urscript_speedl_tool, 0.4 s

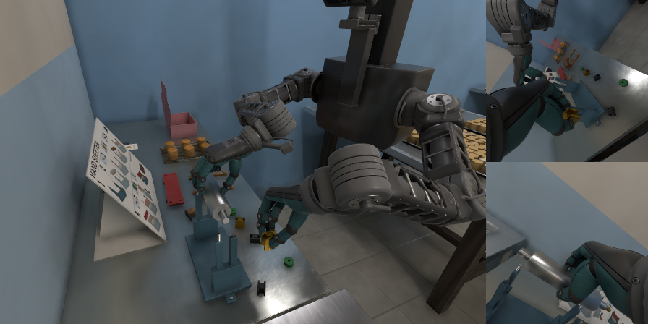R -64 354 516, -32 94 -13, -87 -34 -36, 37, tips 15 20 124, 23 72 126, 6 72 125, -10 43 56. L 64 375 386, -38 91 -16, 38 0 -92, 14, tips 14 -33 124, 23 -62 125, 6 -62 125, -10 -43 56. Base. Camera 588, 1 48 88, 100 -3 0

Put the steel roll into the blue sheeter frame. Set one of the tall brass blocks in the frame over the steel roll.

speedl(in_tool([0.003, -0.012, 0.023, 0.00, 0.00, -0.02]), a=5) # right
rq_move(196) # right
set_thumb([0.000, 0.000, 0.000]) # right
set_index([0.000, 0.000, 0.000]) # right
set_middle([-0.001, 0.002, 0.003]) # right
set_ring([0.000, 0.000, 0.000]) # right
speedl(in_tool([0.000, 0.000, 0.000, 0.00, 0.00, 0.00]), a=5) # left
rq_move(255) # left
set_thumb([0.001, 0.003, 0.003]) # left
set_index([0.002, -0.001, 0.001]) # left
set_middle([0.000, 0.000, 0.000]) # left
set_ring([0.000, 0.000, 0.000]) # left
set_base([0.000, 0.000, 0.000])
